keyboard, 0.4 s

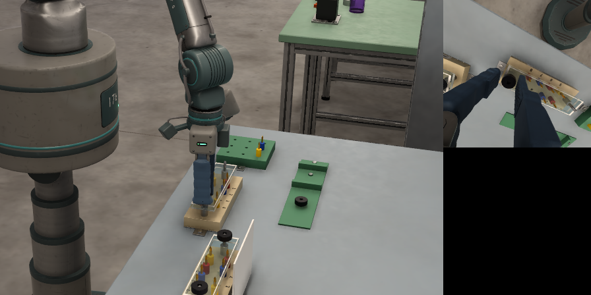R -13 682 1255, 1 100 -1, 8 1 100, 33. Camera 752, 1 43 91, 100 -3 0

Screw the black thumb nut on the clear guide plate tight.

> a11 s5 q48 j1
